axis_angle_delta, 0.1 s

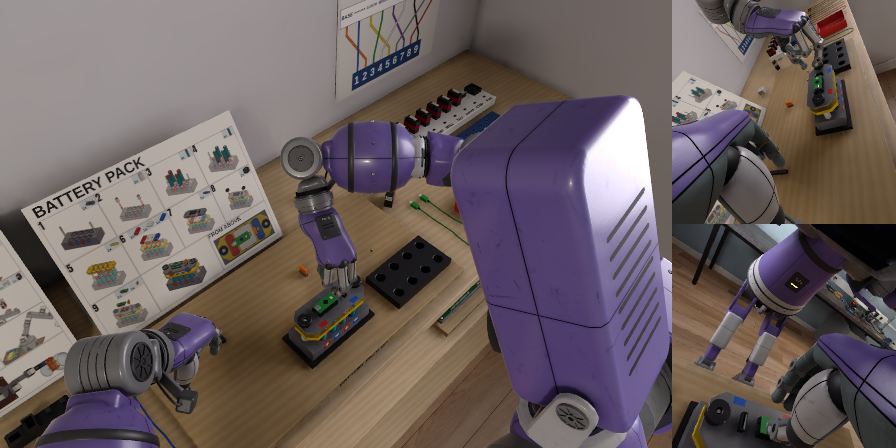R 481 -60 160, -5 9 -99, -96 28 7, 16, tips 15 31 124, 23 62 125, 6 62 125, -10 40 66. L 487 208 184, 0 0 -100, -46 89 0, 43, tips 15 -5 125, 15 -84 126, 6 -43 75, -10 -41 66. Base. Camera 108 333 889, 47 -49 -73, -70 -71 3

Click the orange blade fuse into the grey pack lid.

right position: 0.0 -2.2 0.6; rotation: 0.00 0.00 -1.00 9.5; gripper: 1.5; thumb: 0.0 0.0 0.0; index: 0.0 0.0 0.0; middle: 0.0 0.0 0.0; ring: 0.0 0.0 0.0
left position: 0.0 0.0 0.0; gripper: 3.0; thumb: 0.0 -1.0 0.0; index: 0.0 1.1 0.0; middle: 0.0 0.0 0.0; ring: 0.0 -0.1 0.0
base: 0.0 0.0 0.0
